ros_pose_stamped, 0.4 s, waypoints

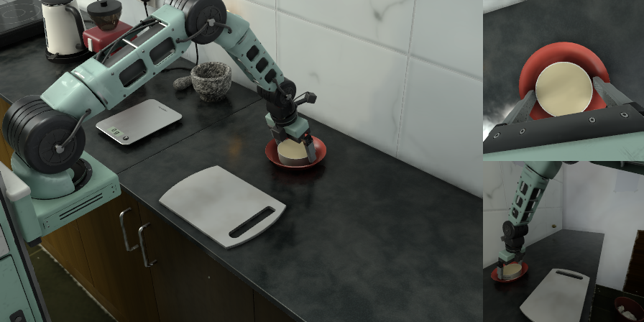R 871 -157 839, 31 0 -95, 0 -100 0, 110. Camera -147 -1098 1790, 54 61 -58, 73 -68 -5
pose: {position: {x: 0.8714, y: -0.1566, z: 0.8392}, orientation: {x: -0.988, y: -0.001, z: -0.157, w: 0.000}}
gripper: {position: 0.1095}

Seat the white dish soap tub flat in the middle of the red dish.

pose: {position: {x: 0.8696, y: -0.1564, z: 0.8880}, orientation: {x: -0.988, y: -0.002, z: -0.157, w: 0.000}}
